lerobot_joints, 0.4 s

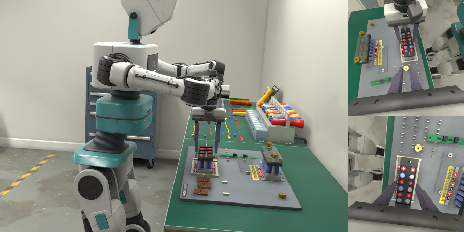R joints 82 15 -91 104 81 -89 -5, 380 -1 95, 1 0 -100, 100 8 1, 68. L joints 57 66 -53 121 100 -77 -37, 390 180 174, 4 -50 -87, -100 -8 0, 21. Torso joints 382. Base. Camera 495 -1704 554, -14 97 -19, 99 16 5
{"right_j1.pos": 81.7, "right_j2.pos": 14.8, "right_j3.pos": -91.0, "right_j4.pos": 103.6, "right_j5.pos": 80.8, "right_j6.pos": -88.8, "right_j7.pos": -5.5, "right_grip.pos": 53, "left_j1.pos": 56.6, "left_j2.pos": 66.4, "left_j3.pos": -52.9, "left_j4.pos": 120.6, "left_j5.pos": 99.8, "left_j6.pos": -77.3, "left_j7.pos": -36.5, "left_grip.pos": 16, "t1.pos": 382.1, "forward.pos": 0.0, "left.pos": 0.0, "turn_left.pos": 0.0}

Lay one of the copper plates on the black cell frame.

{"right_j1.pos": 84.3, "right_j2.pos": 23.5, "right_j3.pos": -87.5, "right_j4.pos": 109.9, "right_j5.pos": 84.5, "right_j6.pos": -91.7, "right_j7.pos": -8.2, "right_grip.pos": 22, "left_j1.pos": 56.7, "left_j2.pos": 66.3, "left_j3.pos": -52.9, "left_j4.pos": 120.6, "left_j5.pos": 99.7, "left_j6.pos": -77.3, "left_j7.pos": -36.4, "left_grip.pos": 16, "t1.pos": 382.1, "forward.pos": 0.0, "left.pos": 0.0, "turn_left.pos": 0.0}
